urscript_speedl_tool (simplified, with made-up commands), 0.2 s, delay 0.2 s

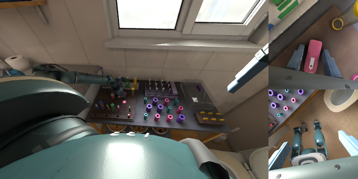R 267 136 105, 0 100 0, 85 0 -53, 110. L -94 586 494, 31 93 20, 52 1 -86, 40. Base. Head 32 47. Camera 604, 0 73 68, 100 0 0

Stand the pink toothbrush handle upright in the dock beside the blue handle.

right: speedl(in_tool([0.000, 0.000, 0.000, 0.00, 0.00, 0.00]), a=5)
right: rq_move(0)
left: speedl(in_tool([0.002, 0.001, 0.000, -0.02, 0.08, 0.01]), a=5)
left: rq_move(162)
set_base([0.000, 0.000, 0.00])
set_head([0.00, 0.00])
